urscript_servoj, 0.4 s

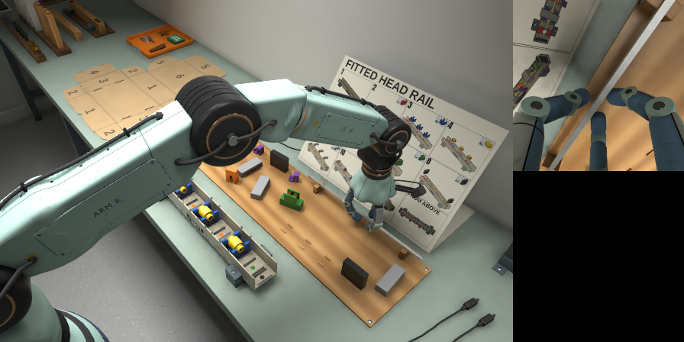R joints 25 57 53 5 59 166, 593 -289 33, 4 -2 -100, -97 22 -4, 22, tips 0 -19 147, 17 9 146, -17 10 147. Torso joints 252. Base. Camera -44 -484 752, 57 46 -67, 61 -79 -2
servoj([0.4383, 0.9894, 0.9325, 0.0802, 1.0358, 2.8937])
rq_move(215)
set_thumb([0.000, -0.019, 0.147])
set_index([0.017, 0.009, 0.146])
set_middle([-0.017, 0.010, 0.147])
set_torso([0.252])
set_base([0.000, 0.000, 0.0000])

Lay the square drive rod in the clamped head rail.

rq_move(236)
set_thumb([0.000, -0.012, 0.147])
set_index([0.013, 0.007, 0.146])
set_middle([-0.012, 0.007, 0.147])
